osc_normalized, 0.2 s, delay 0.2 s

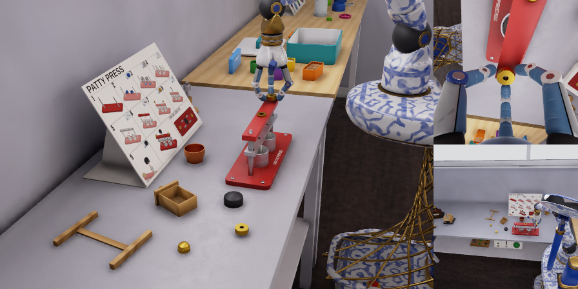R 428 271 153, -1 1 -100, 96 -27 -1, 35, tips 0 -26 146, 22 13 146, -22 13 146. Base. Camera 141 1596 669, 29 -85 -45, -95 -31 -3

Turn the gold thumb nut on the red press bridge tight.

[-0.004, -0.002, 0.003, 0.007, 0.006, 0.682, 0.49, 0.000, 0.000, 0.000, 0.000, 0.000, 0.000, 0.000, 0.000, 0.000, 0.000, 0.000, 0.000]
